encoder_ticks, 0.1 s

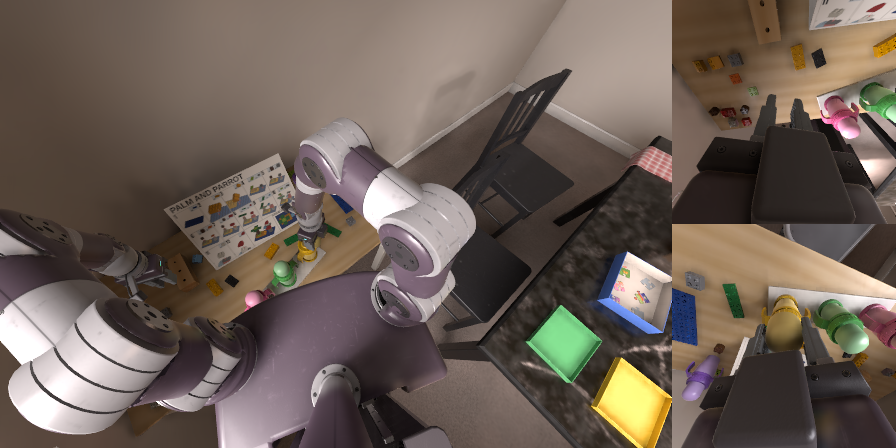R joints -25 15 61 89 0 15 155, 342 -57 190, 1 0 -100, -76 64 0, 47. L joints 36 4 65 82 0 29 -36, 330 383 245, 0 -1 -100, 0 -100 1, 24. Torso joints 832. Base. Camera 3 -19 939, 44 -15 -89, -32 -95 0
1764,2215,2742,3058,2048,2219,3812,47,2456,2090,2790,2983,2052,2382,1636,24,832,0,0,2048

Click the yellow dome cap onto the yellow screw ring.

1761,2226,2735,3045,2054,2231,3809,37,2456,2090,2790,2982,2052,2382,1636,24,832,0,0,2048
